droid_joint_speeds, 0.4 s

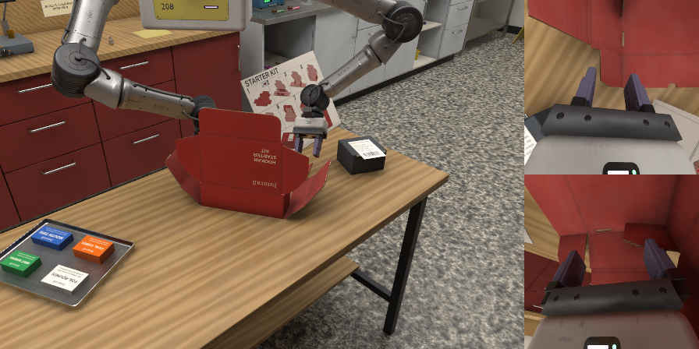R joints 63 2 -121 102 62 -64 31, 246 62 92, -14 3 -99, 98 -16 -14, 93. L joints -8 74 -81 124 -53 -55 100, 156 342 93, 67 -10 -74, -31 -94 -16, 46. Torso joints 529. Base. Camera 1319 316 740, -84 -8 -53, -10 100 0

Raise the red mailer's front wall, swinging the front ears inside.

[0.00, 0.00, 0.00, 0.00, 0.00, 0.00, 0.00, 0.00, 0.04, 0.01, -0.11, -0.05, -0.08, 0.02, 0.49, 0.51, -0.002, 0.000, 0.000, 0.000]
